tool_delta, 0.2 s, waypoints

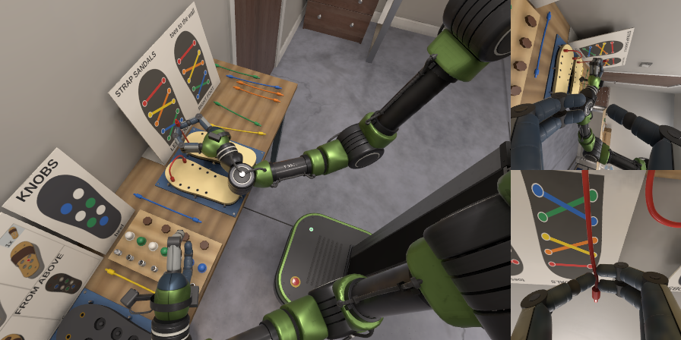R -201 606 475, -93 -11 35, -36 17 -92, 1, tips 0 -9 131, 12 9 132, -12 9 132. L -131 536 146, -6 27 96, 6 -96 27, 27, tips 0 22 129, 12 -21 131, -12 -21 131. Base. Camera 1586, 3 87 49, 100 -3 0

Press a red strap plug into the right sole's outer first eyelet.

R500500500500500500499t500503497i500496498m500497497 L499501500501501501501t500500500i500500500m500500500 B500500500
